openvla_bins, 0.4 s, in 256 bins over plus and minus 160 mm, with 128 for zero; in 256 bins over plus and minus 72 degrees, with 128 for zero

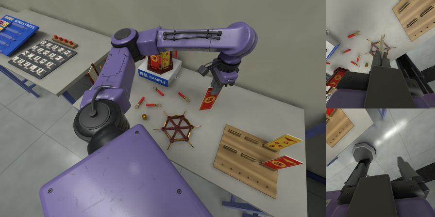R 478 386 178, 0 54 84, 61 66 -42, 94. L 205 -72 545, 1 54 84, 18 83 -53, 7. Base. Head 52 57. Camera 711, 0 -54 -84

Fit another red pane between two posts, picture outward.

128 128 128 128 128 128 255 74 95 140 128 106 94 1 128 128 128 128 128
